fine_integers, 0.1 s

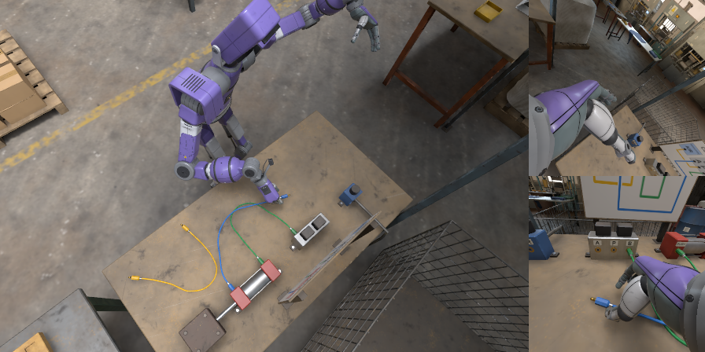R 483 -208 49, 29 39 -88, 81 -59 0, 28, tips 15 17 125, 15 77 125, 7 43 74, -10 40 66. L 466 351 514, 43 -78 -45, -73 -60 33, 96, tips 15 12 123, 21 -106 124, 4 -106 125, -13 -107 122. Base. Camera 628 -703 1404, -17 36 -92, 83 56 6
48327,-20785,4875,-25366,-12883,-6506,2798,1539,1699,12456,1493,7667,12523,663,4327,7393,-988,4031,6591,46583,35071,51412,20840,-7465,10193,9600,1505,1197,12309,2111,-10564,12424,395,-10618,12530,-1256,-10691,12154,0,0,0

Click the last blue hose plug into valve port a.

48819,-19980,3576,-25430,-12782,-6528,2100,1534,2118,12453,1492,7167,12523,665,4331,7357,-990,4030,6600,46593,35082,51400,20840,-7464,10191,9600,1503,1196,12309,2112,-10563,12424,394,-10617,12530,-1257,-10692,12153,13,-7,1
